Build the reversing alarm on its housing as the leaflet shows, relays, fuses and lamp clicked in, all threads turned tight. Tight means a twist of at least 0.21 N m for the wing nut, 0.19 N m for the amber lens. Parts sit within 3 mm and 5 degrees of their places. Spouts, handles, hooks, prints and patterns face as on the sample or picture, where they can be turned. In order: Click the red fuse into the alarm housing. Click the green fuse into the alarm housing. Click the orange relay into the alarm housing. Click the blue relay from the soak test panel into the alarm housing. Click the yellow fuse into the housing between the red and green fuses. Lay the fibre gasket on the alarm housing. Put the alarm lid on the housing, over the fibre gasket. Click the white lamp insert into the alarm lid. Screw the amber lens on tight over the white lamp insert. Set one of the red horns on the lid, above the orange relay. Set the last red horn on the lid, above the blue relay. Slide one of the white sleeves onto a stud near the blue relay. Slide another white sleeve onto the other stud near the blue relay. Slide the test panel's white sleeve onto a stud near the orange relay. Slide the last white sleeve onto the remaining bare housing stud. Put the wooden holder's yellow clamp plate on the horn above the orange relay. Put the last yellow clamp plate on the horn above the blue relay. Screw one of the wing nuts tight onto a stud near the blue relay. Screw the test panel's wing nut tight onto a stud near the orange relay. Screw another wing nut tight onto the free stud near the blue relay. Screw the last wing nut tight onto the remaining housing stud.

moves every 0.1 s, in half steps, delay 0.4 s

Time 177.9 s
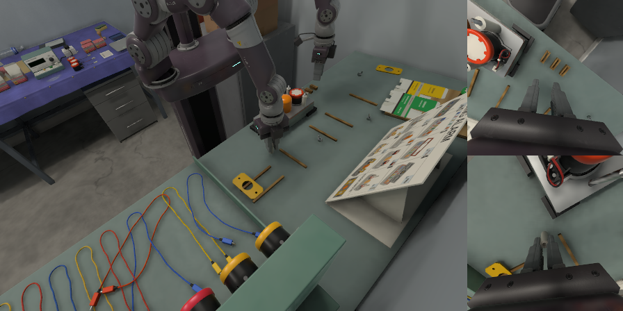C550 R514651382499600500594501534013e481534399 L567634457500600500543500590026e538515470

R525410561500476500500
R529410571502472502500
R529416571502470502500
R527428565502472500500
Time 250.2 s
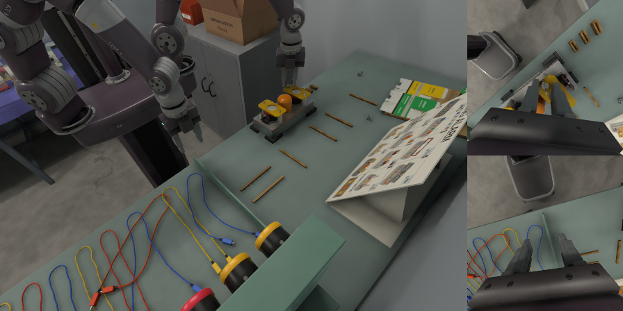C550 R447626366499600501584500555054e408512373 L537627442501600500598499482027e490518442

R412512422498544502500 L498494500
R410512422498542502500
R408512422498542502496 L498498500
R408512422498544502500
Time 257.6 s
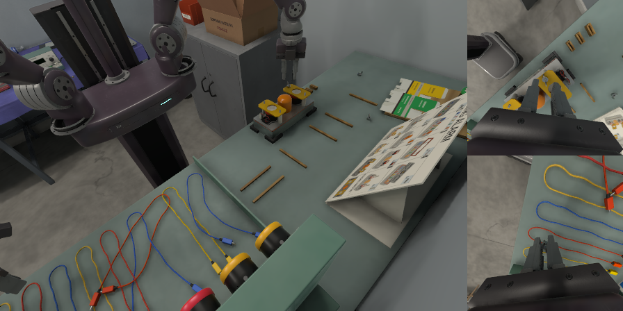C550 R358638282499600499599501484013e362524325 L537622442501600500598499482027e487515442

R571488569502400500500
R571488569500398500500
R571488569502398498500
R571488569502398498500
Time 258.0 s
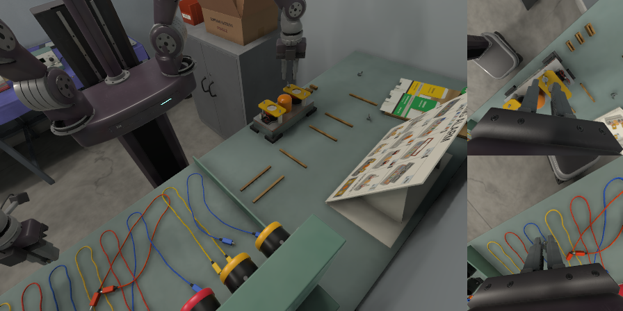C550 R374635296500600499582501557013e371517333 L537622442501600500598499482027e487515442

R569488569502400500500
R571488569502400500500
R571488569502400498500
R571488569502398498500
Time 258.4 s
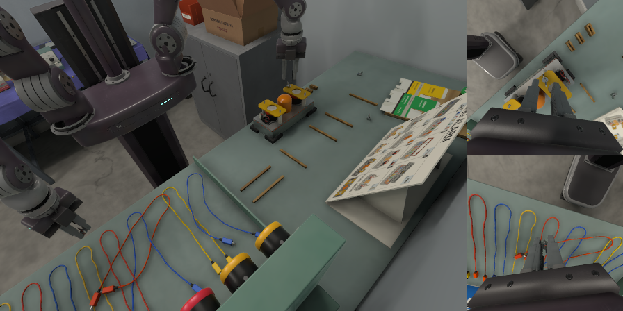C550 R389633311500600499520501598013e380512343 L537622442501600500598499482027e487515442

R571488569502398498500
R569488569502400498500
R569488571502400500500
R571486569504398500500
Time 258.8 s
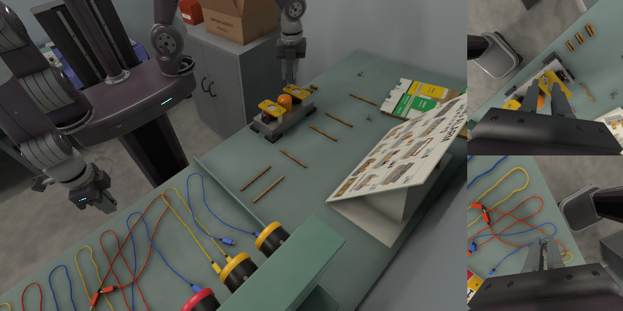C550 R405630326500600499447501585013e388510352 L537622442501600500598499482027e487515442

R571486569504398498500
R571488569502400498500
R569488569502400500500
R569488569502400500500
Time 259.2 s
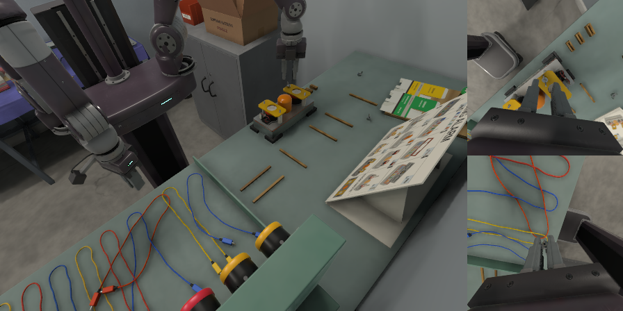C550 R420628341499600499403499524013e395508361 L537622442501600500598499482027e487515442

R569488567502402498500
R563488563502408498500
R548490548502428500500
R532494533502452500500
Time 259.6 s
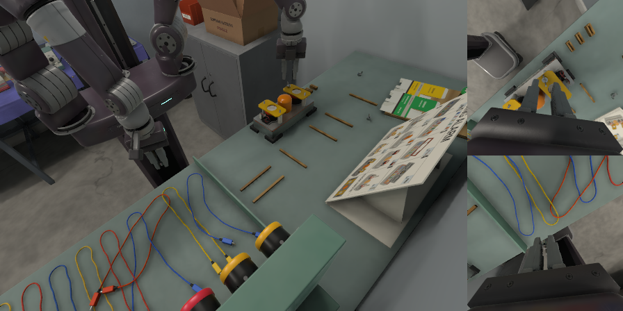C550 R435625356498600500413498451013e401509369 L537622442501600500598499482027e487515442

R515496515502476498500
R504498506502492498500
hold
R498498500500500500500
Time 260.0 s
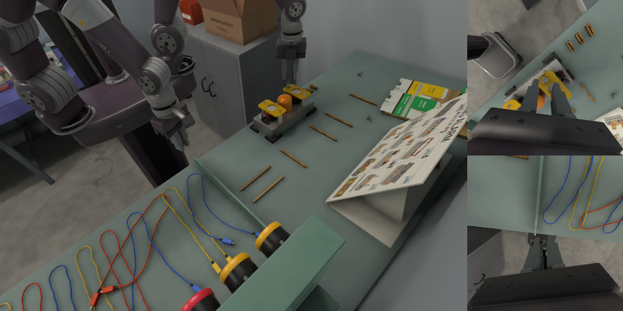C550 R447623368498600500456499410013e406510375 L537622443501600500598499482027e487515442

B500501500
B500505500
B500514500
B500524500
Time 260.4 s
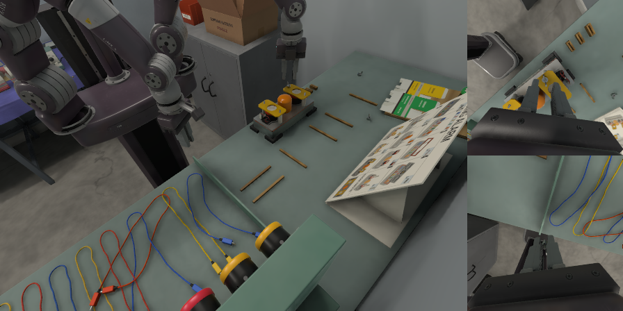C550 R449623369499600501463500407013e407510375 L537622442501600500598499482027e487515442

R502500504 L502502504 B500534501
B501542501
B501549501
B500554501
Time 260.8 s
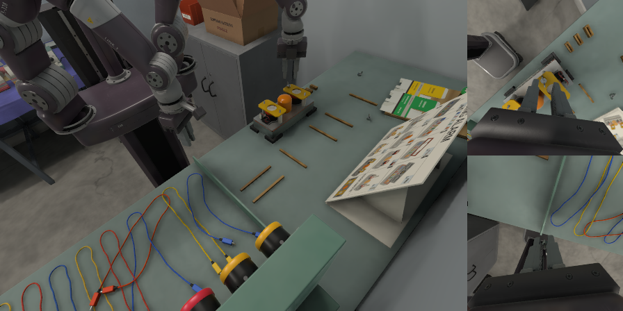C550 R451623371499600501463501407013e411511379 L539621444501600501598499482027e492515446

B500558501
B501560501
B501562501
B500561501
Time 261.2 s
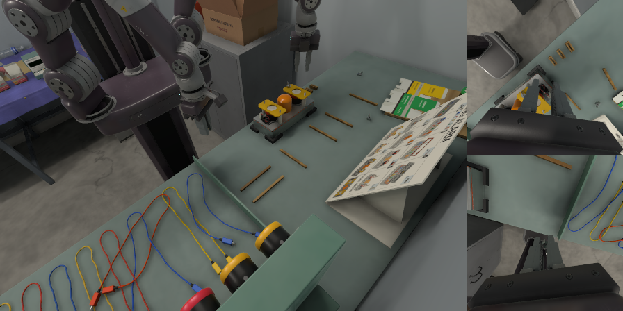C550 R467623384499600501463500407013e428511392 L555622458501600500598499482027e508515459

B500558501
B501554501
B501549501
B500541501
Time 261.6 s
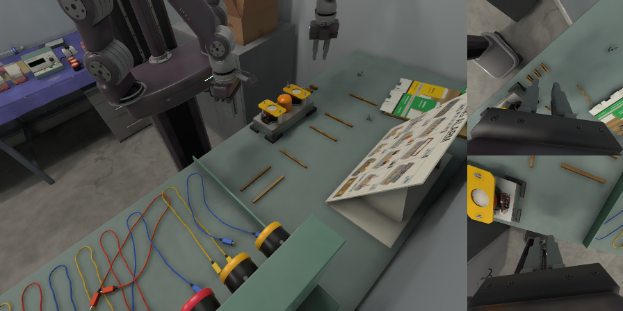C550 R488623402499600500463500407013e448511409 L576622475501600500598499482027e528515477

B500533500
B500524500
B500514500
hold
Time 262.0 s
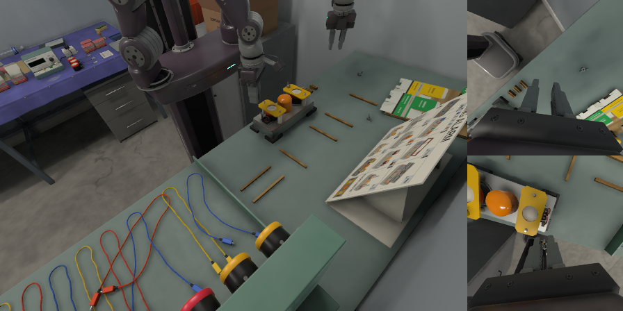C550 R506623417499600500464500407013e465510423 L593622491500600500598500483027e545515491

hold
hold
hold
hold
